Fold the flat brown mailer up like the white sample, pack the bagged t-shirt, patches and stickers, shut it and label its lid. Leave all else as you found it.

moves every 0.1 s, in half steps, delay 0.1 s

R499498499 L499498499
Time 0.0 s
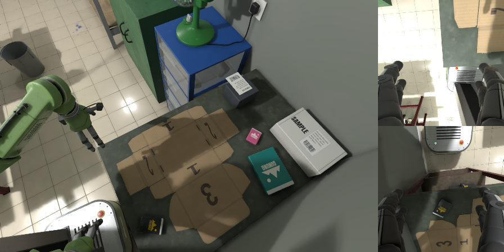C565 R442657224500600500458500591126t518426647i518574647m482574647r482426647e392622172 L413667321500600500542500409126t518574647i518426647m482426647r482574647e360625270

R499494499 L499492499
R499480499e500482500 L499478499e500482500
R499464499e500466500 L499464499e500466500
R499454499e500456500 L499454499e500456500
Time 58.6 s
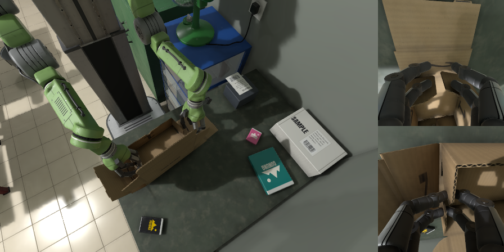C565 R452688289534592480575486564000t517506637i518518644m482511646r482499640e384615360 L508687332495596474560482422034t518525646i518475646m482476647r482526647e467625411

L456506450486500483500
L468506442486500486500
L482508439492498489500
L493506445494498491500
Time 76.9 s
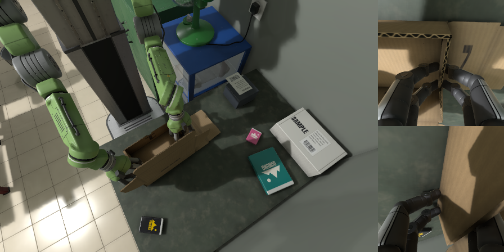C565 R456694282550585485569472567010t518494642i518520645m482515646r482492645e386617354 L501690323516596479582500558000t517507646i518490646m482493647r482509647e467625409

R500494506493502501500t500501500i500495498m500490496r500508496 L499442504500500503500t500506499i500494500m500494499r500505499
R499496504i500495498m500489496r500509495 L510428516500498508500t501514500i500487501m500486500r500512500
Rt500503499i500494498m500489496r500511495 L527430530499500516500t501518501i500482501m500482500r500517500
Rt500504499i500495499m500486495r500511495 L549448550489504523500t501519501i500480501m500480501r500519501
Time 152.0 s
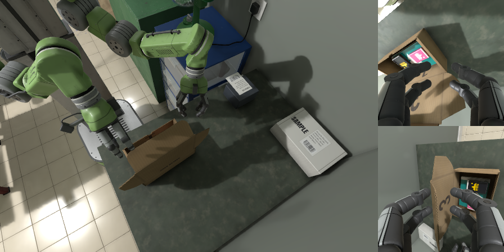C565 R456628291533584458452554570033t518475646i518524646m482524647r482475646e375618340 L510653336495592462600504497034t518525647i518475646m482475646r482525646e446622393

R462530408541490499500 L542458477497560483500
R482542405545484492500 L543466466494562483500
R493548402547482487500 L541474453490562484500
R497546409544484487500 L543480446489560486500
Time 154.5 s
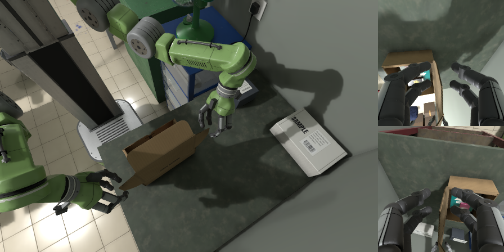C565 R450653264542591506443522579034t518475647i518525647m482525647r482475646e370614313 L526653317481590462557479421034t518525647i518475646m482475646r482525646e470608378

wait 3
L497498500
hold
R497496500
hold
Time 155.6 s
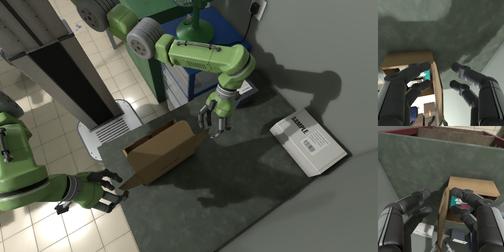C565 R450653264542590505443522579034t518475647i518525647m482525647r482475646e370615314 L526654317481590462558478421034t518525647i518475646m482475646r482525646e470608378

R494498506501518499500t500505500m500494500 L491496506500482500500t500495500
R493498504500518500500t500505500i500495500m500494500r500505500 L493496504500480500500t500495500i500505500m500505500r500495500
R496498504500518500500t500505500i500495500m500494500r500505500 L493498504500480500500t500495500i500505500m500504500r500495500
R496500504500518500500t500505500i500495500m500494500r500505500 L493500504500482500500t500495500m500505500
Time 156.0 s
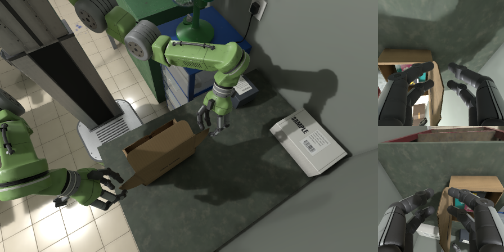C565 R450653265543590499455522586021t518482647i518519647m482518647r482481647e368617316 L525653318487590459568479430021t518518647i518481646m482481646r482519646e467612379

R497498506500520500500t500505500i500495500m500494500r500505500 L493500504501482501500t500495500i500505500m500505500r500495500
R494500506500520500500t500505500i500495500m500494500r500505500 L494498503501482501500t500495500i500505500m500505500r500495500
R496498504500518500500t500505500i500495500m500494500r500505500 L494498503500482500500t500495500m500505500
R494500506500518500500t500505500i500495500m500494500r500505500 L493498504499480501500t500495500i500505500m500505500r500495500
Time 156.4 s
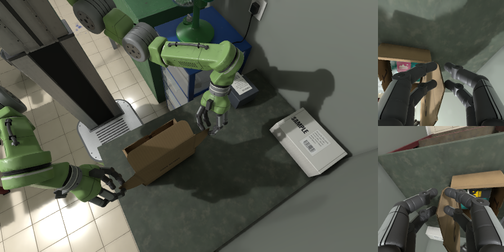C565 R449653266542590493468522592009t518488647i518513647m482511647r482486647e367619319 L525654318492591458577479440010t518512647i518486646m482486646r482513647e464615381

R494498508503524500500t500505500i500495500m500494500r500505500 L489496506500476503500t500495500i500505500m500505500r500495500
R494498514506528500500t500505500i500495500r500505500 L486498508501472504500t500495500i500505500m500505500r500495500
R493498516506532500500t500504500i500495500m500499499r500501500 L486498508503470506500t500496500i500505500m500505500r500495500
R493500516506532500500t500502499i500496498m500493497r500506497 L486498508503470506500i500505500m500501500r500499500
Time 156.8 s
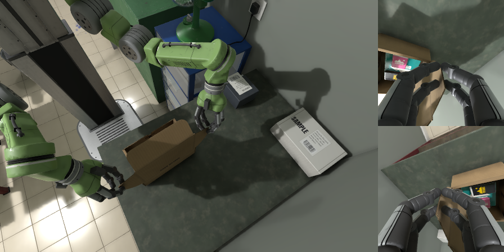C565 R449653268540591488485519597000t518494647i518508647m482507648r482489648e367620322 L523654320498591458588482455000t518506647i518491647m482491647r482510647e460618382

R494500514506532500500t500513493i500480490m500478488r500522489 L486498508503470506500t500492496i500512494m500512494r500487494
R494498514507532499500t500508495i500488493m500485493r500515493 L486500508503470506500t500488493i500517490m500518490r500480489
R494498514507532499500t500502499i500497499m500493498r500507498 L484498507501470507500t500495497i500506496m500507496r500491495
R494498514507530499500t500501499e503506508 L482498507501470507500t500498499i500503499m500504499r500494498
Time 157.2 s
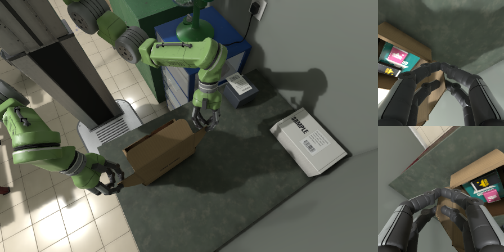C565 R448653271537591483509515598000t518495646i518506646m482506647r482490647e366620325 L521654322503591460596486476000t518504646i518493646m482492646r482509647e456621384

R494498517508530497500t500501499m500493497 L482498507500468508500t500499499i500502499m500504498
R496500518508532497500t500501499i500497498 L482498507500470508500t500499499
R499498521510530496500 L479498507500472511500r500493497
R499498524511530494500 L476498507499472513500
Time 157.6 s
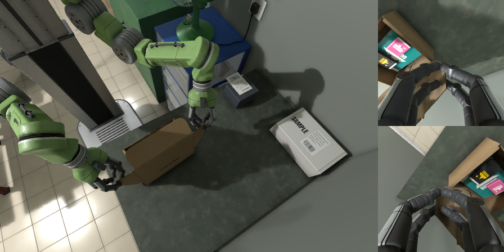C565 R447653274534592480532509594000t518494646i518507646m482506647r482488648e366621328 L518654323506592461600493499000t518506646i518492646m482492646r482511648e452623385

R500498525513530493500 L473498504499472513500
R501500527513528493500t500502499e500496506 L472500503499472513500e486510503
R504500527511528492500e496502513 L470500504496472513500
R503502528509528489500m500495498e491508517 L469502503491472511500
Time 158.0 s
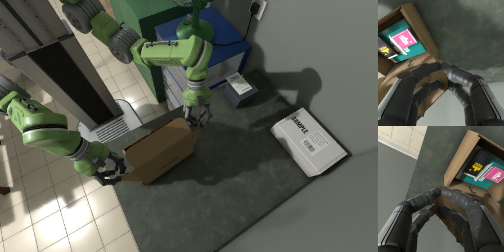C565 R448653279534592481552499585000t518494646i518507646m482505646r482487648e365621330 L513654325506592461598502521000t518506646i518492646m482494645r482513648e448624386

R503504531506528486500e483516523 L467504504487474510500
R501506533503526483500e479520527 L466506506486474508500
R503510534501524482500e474526528 L465508507483476508500e480512511
R504512535501524479500e487514516 L462510504480478508500e457530528
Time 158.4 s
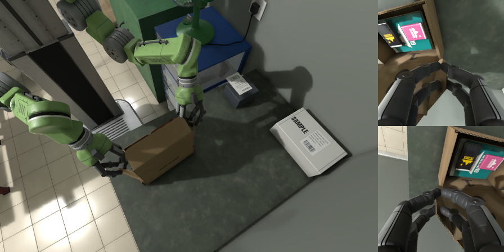C565 R449654285539589476568489572000t518494646i518507646m482505646r482488648e361624335 L507655326509589455591511540000t518506646i518492646m482494645r482512647e442628391

R506512534501522476500r500508497 L463512503479480507500
R507514533500522475500t500503499 L465514501479480507500
R511516531497522477500 L466514497477478506500i500503499
R511518528496520479500 L467518496477480503500
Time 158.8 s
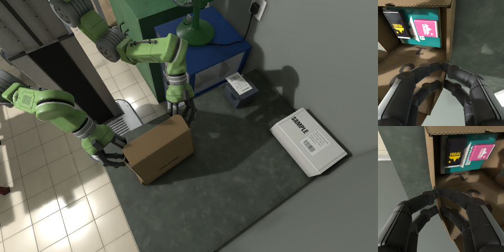C565 R451656292549581468577477559000t518494646i518507646m482505647r482489647e354629342 L500657326512581443582523551000t518506646i518492646m482493645r482510647e432634397

R503526525487512479500i500496499 L472526506475488494500t500497499i500504498
R490538524476504479500 L479536515472498486500
R483544523472500480500 L482542521473502482500
R483546520472496480500 L483544520473502479500i500504499m500504499
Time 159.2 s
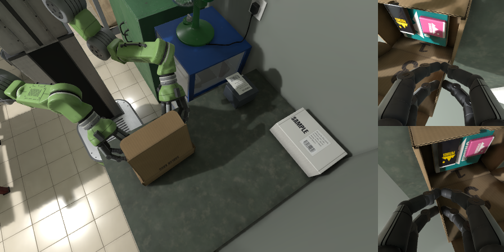C565 R451662297558568455578471556000t518494646i518507646m482505647r482490647e345636348 L495662328521568430580529552000t518505646i518493646m482492645r482508646e419640405

R484546516470496482500 L486546517473504479500
R484548513470494484500 L489548517475506477500t500498499i500503499
R484546510470490487500 L494546517477508477500
R486542506470488490500t500502500i500497499 L499542516482510476500
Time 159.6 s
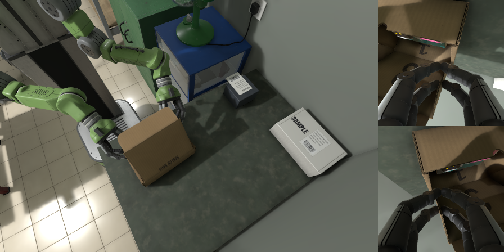C565 R448670300567550445572475564000t518494646i518507646m482505647r482490647e333642353 L493671331528549418586526544000t518505646i518492646m482492646r482508646e406645412

R490526504480492494500t500502500 L501528510489508483500
Rt500502499
Rt501514493i500479489m500477487r500524488 L500508503501500499500t501486493i500522488m500522488r500479489
Rt501525483i500463473m500461471r500539473 Lt501475484i500537474m500538474r500463475
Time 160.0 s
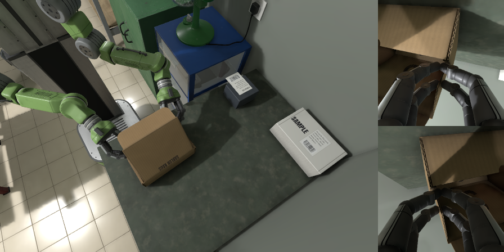C565 R447674301571540443568479570000t518495646i518508646m482506647r482490647e327644354 L493674333528540413590521539000t518504645i518492646m482491646r482507646e403646413

Rt501531477i500456463m500454460r500546462 Lt501469477i500544463m500545463r500457464
Rm500455460 Li500543464m500529482r500474483
Rr500544464 Lm500513493r500488493
Ri500457464
L499506501
Lr500488493
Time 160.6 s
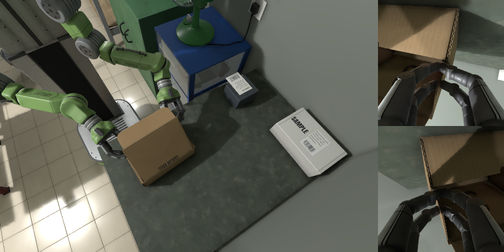C565 R447674301571541442568480570000t518497644i518506645m482505646r482492646e327644354 L493674333529541413590520539000t518502644i518493645m482491646r482505645e403646413

Rt500529479
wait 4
R497500503t501524483i500462470m500460467r500539470
R497496503t501503495i500485489m500484488r500516489
R497492503t500477502i500517500m500518499r500484500
R493490504t500470502i500530501m500531500r500472501
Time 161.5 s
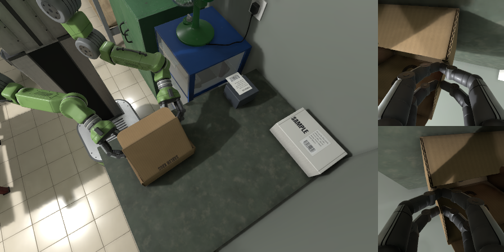C565 R447674301571541443568480570000t518496643i518506644m482505646r482491645e327644355 L493674333529541413590520539000t518502644i518493645m482491646r482505644e403646413

R477490517500500503500t500469504i500529503m500535501r500469502
R456494524504500507500t500468504m500523501r500477501
R435494505511500511500t500467503m500508500r500492500 Lr500494496
R419492479517500520500t500465503r500501500 Lm500519492r500494496
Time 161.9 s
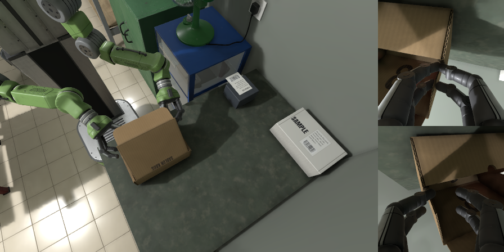C565 R443671306571543445568477570035t519483643i518534647m482537646r482462647e323643355 L492674332528541413590520538000t518502644i518493645m482480649r482496639e402646413

R408490456520500528500t500460503r500503500 Lm500522492
R428472453521494527500t500497500 Lm500516493r500493495
R456448456513482538500t500511501m500489500e535482499 Lm500516494r500493495
R482420465503468548500t500515501i500494499m500475499e572482471 Lr500494495
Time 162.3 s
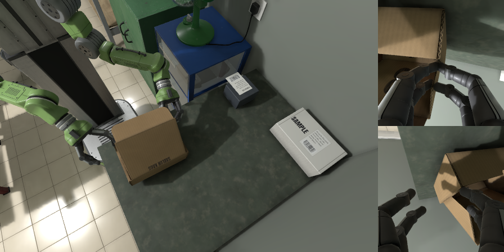C565 R427668298562564455570480569075t519452646i518543647m482560646r482464647e318639359 L492674332527541413590521538000t518499643i518490646m482480648r482493637e402646413

R499402473496460549500i500489499m500466499e592468454 Lm500517494r500494495e506496497
R514406483494456551500t500504500i500495500m500488499 Lm500514495r500492494
R525412489494454551500i500499500m500499500 Lr500492493
R534420494493452549500m500505501
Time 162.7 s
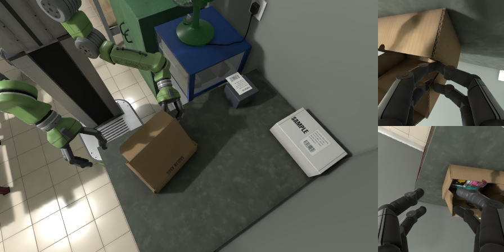C565 R428650294546583469549505587055t519464647i518535646m482531646r482464647e336632350 L493674333528541413590520539000t518498642i518490646m482481648r482494636e403645413

R547438507493448544500i500501500
R558456521494444540500
R571476534497442534500
R578490541500440531500
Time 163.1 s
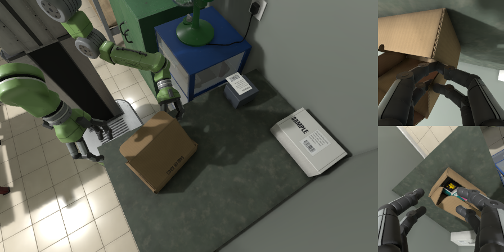C565 R438639297528594479508519598055t519464647i518535646m482535647r482464647e357619340 L493674333529541413590520539000t518498642i518490646m482481648r482493635e403646413

R582500545500440531500
R583502547500440528500
R580510547501444524500
R573518545504452521500
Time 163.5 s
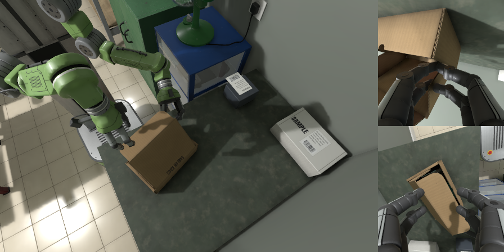C565 R456639306513599489460515590055t519464647i518535646m482536647r482464647e378606337 L493674333529541413590520539000t518498642i518490646m482481648r482493635e403645413

R555534536504470516500
R538546527506486509500
R525554523507496504500
R518552518506500503500
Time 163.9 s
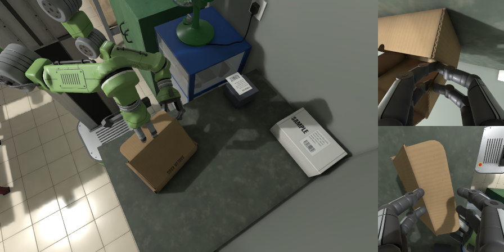C565 R467647314503600495442506581055t519464647i518535646m482536647r482464647e392599337 L494674333529541413590520539000t518498642i518490646m482481648r482493635e403645413

R510534510503502500500
hold
R497516503
hold
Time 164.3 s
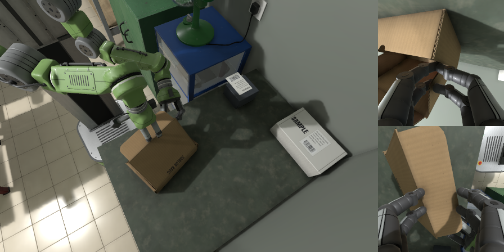C565 R470651316502600495442505581054t519465646i518535646m482536647r482464646e395599337 L493675333529541413590520539000t517498642i518490646m482482648r482493635e403645413

Rt499499501 Lt501481486i500537475m500511497r500494496
L496498501t500494496i500513494m500504499r500498499
L496494501t500503500i500498501m500499500r500501500
Rt499498501 L496490501t500503499i500496501m500498500r500501500
Rt499496501 L494488506t500504499i500496501m500497500r500501500
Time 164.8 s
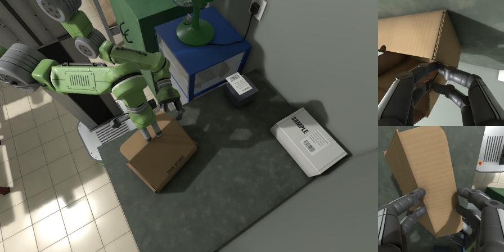C565 R470651316502600495442505581053t519467646i518535646m482536647r482464646e394600337 L493674333528541413590520539000t517500643i518489647m482481648r482495635e402645413

Rt499495501 L482488521501500501500t500503499i500496500m500497500r500502500
Rt499495501 L474490537504500504500t500508501i500494500m500495499r500508503
L490488552508500511500t501517503i500490499m500492498r500520507
Rt499495501 L515486561514502517500t501522504i500486500m500488499r500528510
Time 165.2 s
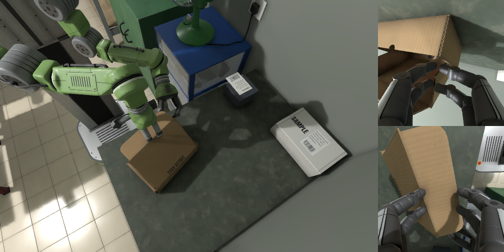C565 R470652316502600496442504581053t518466647i518535646m482536647r482464646e394600337 L490672337528543414589521540005t517505642i518484647m482478648r482497636e399645414

L541486564520504520500t501523503i500483500m500485499r500531508
Rt500496500 L555488558525510517500t500518502i500486500m500487500r500525505
L552488536530526507500t500511501m500493500r500515502
L542488509533544496500m500499500
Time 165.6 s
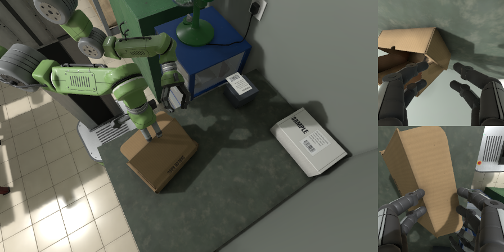C565 R470652316502600496442504581055t518465647i518535646m482536647r482464646e395600337 L497670350519557420588527540047t518531646i518468647m482464647r482528646e409644410

L533490487533554487500m500503499
Rt501498500 L526492477530558482500m500503500
Rt501499500 L520492475527558482500m500502500
L518492473527556482500
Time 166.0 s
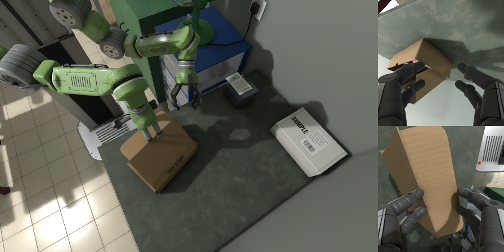C565 R470652316502600496442504581056t518463647i518535646m482536647r482464646e394600337 L504669350496574432599513509056t518536647i518464647m482463646r482535647e432639406

L518494470527556482500
L517494469527556482500
Rt500500501 L516494470527556482500
L511496469524554482500
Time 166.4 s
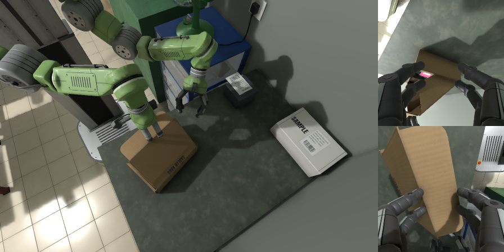C565 R470652316502600497442504581056t519463646i518535646m482536647r482464646e394600337 L508669344482586453595502469056t518536647i518464647m482464647r482535647e448632398

L503502463523550483500
L493512459520542486500
L479522456513524490500
L468528459504508496500
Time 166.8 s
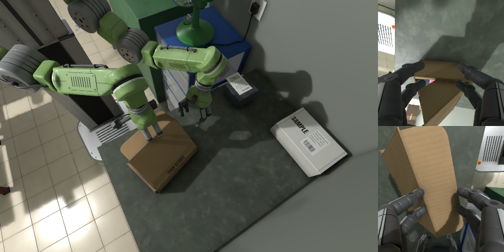C565 R470652316502600496442504581055t518464647i518535646m482536647r482464646e394600337 L510670337479595476577500436056t518536647i518464647m482464647r482535647e455626387

L473520476
R494504500
hold
hold
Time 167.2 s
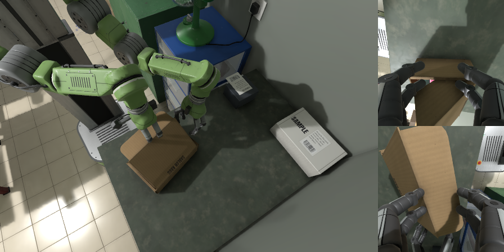C565 R470652316502600497442504581055t518464647i518535646m482536647r482464646e394600337 L505675331480596479574501433056t518536647i518464647m482464647r482535647e452628384

Rt500500499 L496508493
L493518487
L493520490
R496502499 L493518496
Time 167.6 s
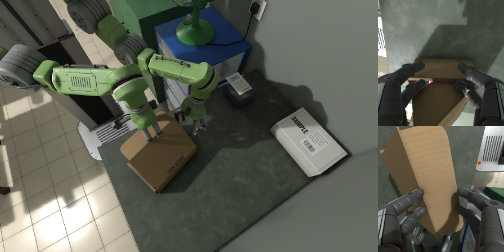C565 R470652316502600497442504581055t518464646i518535646m482536647r482464646e394600337 L505677330480596478575500433056t518536647i518464647m482464647r482535647e452628384

R497502492501492499500 L496514501
R500502483501484499500t500500501 L494518503
R506500477500482500500 L496518501r500501500
R507500476500482500500 Lm500501501
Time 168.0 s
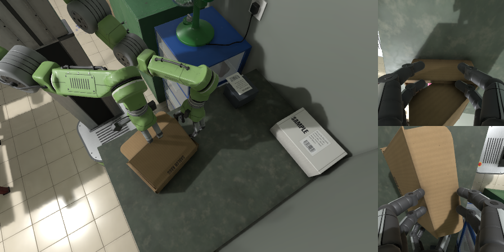C565 R470653315503600497437504578055t518464646i518535646m482536647r482464646e394600336 L505678329480595477575500433056t518536647i518464647m482464646r482535646e452628384

R509500477500482500500 Lr500501501
R507500482500482500500 Lr500502501
R503500489500488500500
Lm500503501
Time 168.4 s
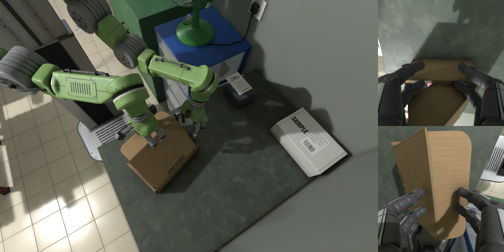C565 R472653310503600498427504568055t518464647i518535646m482536647r482464646e397599334 L505679329480595477575500433056t518536647i518464647m482463646r482534646e453628384

Rm500499500 Lm500503502r500503502
Lr500504502
Lm500504502
hold
R501502499
R503502497 Lr500505501
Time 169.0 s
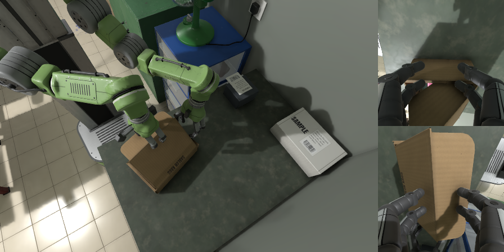C565 R472653310503600498426504567055t518464647i518535646m482536647r482464646e397599333 L505678329480595477575500433056t518536647i518464647m482463646r482534646e453628384

Lm500504501
hold
hold
R496518501493500493500
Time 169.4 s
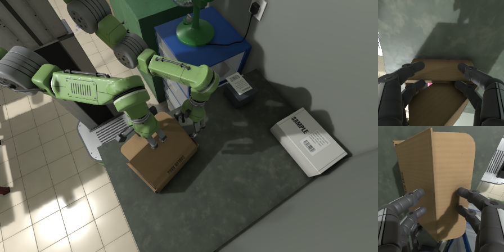C565 R472653310503600498426504567055t518464647i518535646m482536647r482464646e397598333 L505678329479595477574500433056t518536647i518464647m482463647r482535646e453628384

R493532504487500484500 Lr500506501
R496532501483500480500 Lm500505501
R504520496480500477500 L493518501503500497500
R510516493477500477500
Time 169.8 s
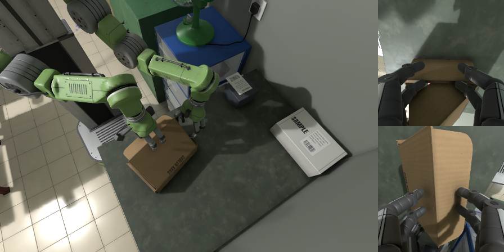C565 R472658310514598488427518566056t518464647i518536646m482536646r482464646e391608336 L505678329479595477574500433056t518536647i518464647m482464647r482535646e453628384

R513514490479500479500
R514514486484500482500
R517514483489500486500m500498500
R516520484i500498500m500497500
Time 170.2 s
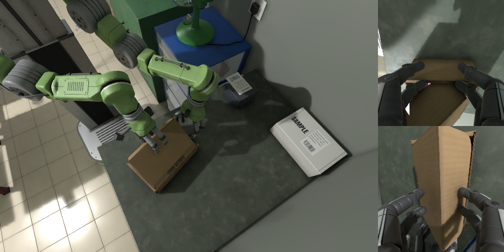C565 R475660307527593476431537562057t518464647i518538646m482538647r482464646e385617340 L505678330480595477574500433056t518536647i518464647m482465647r482536646e453628384

R513526487i500497500
R506530494497500497500
R500530500496500496500m500496500 Lm500503501
R494530503496500496500i500497500 Lr500505502
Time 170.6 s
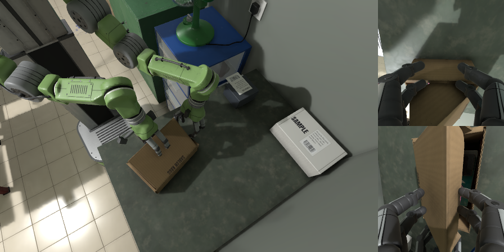C565 R476664306530592474432540561057t518464647i518537646m482537646r482464646e385618340 L505678330480595477574500433056t518536647i518464647m482465647r482536646e453628384

R491528506496500496500
R490524507
R489526508500500500500 Lm500503501
R489526508504500504500
